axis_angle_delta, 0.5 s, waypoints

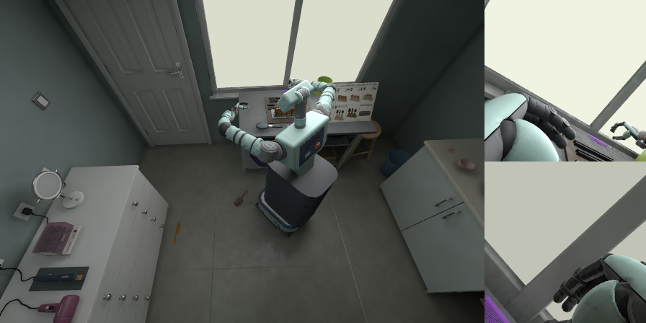R 609 -632 843, 38 -22 -90, 75 -49 44, 20, tips 12 23 105, 18 56 106, 4 56 105. L 598 -80 943, -46 -88 -13, -89 46 4, 26, tips 12 -20 105, 17 -58 105, 3 -59 105. Base. Camera -330 769 1996, 44 -36 -82, -67 -74 -4

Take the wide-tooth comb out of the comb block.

right position: -6.8 13.5 12.8; rotation: 0.50 0.84 -0.22 14.2; gripper: 1.9; thumb: 0.0 0.0 0.0; index: 0.0 0.0 0.0; middle: 0.0 0.0 0.0
left position: 0.0 0.0 0.0; gripper: 2.6; thumb: 0.0 0.0 0.0; index: 0.0 -0.1 0.0; middle: 0.0 0.0 0.0
base: 0.0 0.0 0.0
